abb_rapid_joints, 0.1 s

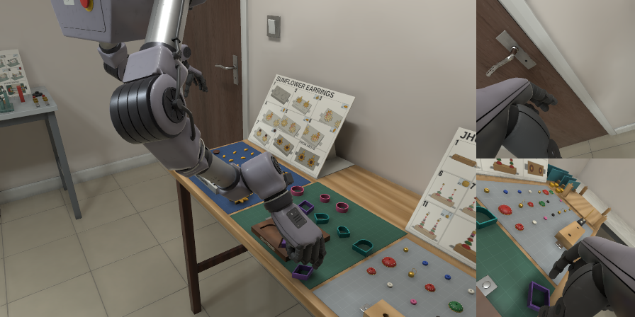R joints -53 27 101 -21 -61 123, 71 -511 48, 0 0 -100, -1 -100 0, 25, tips 15 19 125, 23 74 126, 5 43 74, -11 40 66, -27 38 59. L joints 21 19 73 22 -58 -7, 593 425 159, 0 0 -100, -100 0 0, 96, tips 15 12 123, 26 -105 124, 5 -106 125, -16 -106 122, -40 -102 103. Torso joints 631. Base. Camera -482 -837 614, 66 61 -44, 67 -74 -3
T_ROB_R: MoveAbsJ [-52.7,26.8,101.2,-21.4,-61.2,123.3], vmax, fine, tool0;
T_ROB_R: g_MoveTo 24.5;
T_ROB_R: Set_thumb [15.2,19.2,124.8];
T_ROB_R: Set_index [22.9,74.1,126.1];
T_ROB_R: Set_middle [5.0,43.4,74.2];
T_ROB_R: Set_ring [-11.3,39.9,66.1];
T_ROB_R: Set_little [-27.0,37.6,59.3];
T_ROB_L: MoveAbsJ [21.3,19.4,72.8,22.1,-58.2,-6.6], vmax, fine, tool0;
T_ROB_L: g_MoveTo 96.0;
T_ROB_L: Set_thumb [15.0,12.0,123.1];
T_ROB_L: Set_index [25.9,-105.4,124.4];
T_ROB_L: Set_middle [5.0,-106.2,125.3];
T_ROB_L: Set_ring [-16.1,-106.3,121.7];
T_ROB_L: Set_little [-39.7,-102.0,103.2];
Set_torso [630.6];
Set_base [0.0,0.0,0.0];

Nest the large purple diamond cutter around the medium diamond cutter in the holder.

T_ROB_R: MoveAbsJ [-51.5,25.7,99.3,-22.2,-60.2,122.9], vmax, fine, tool0;
T_ROB_R: Set_thumb [15.3,19.0,124.8];
T_ROB_R: Set_index [22.5,74.2,126.0];
T_ROB_R: Set_middle [5.0,43.5,73.8];
T_ROB_R: Set_ring [-11.3,39.9,66.2];
T_ROB_R: Set_little [-27.1,37.6,59.4];
T_ROB_L: MoveAbsJ [21.3,19.5,72.8,22.2,-58.2,-6.7], vmax, fine, tool0;
Set_base [0.0,-0.1,0.0];
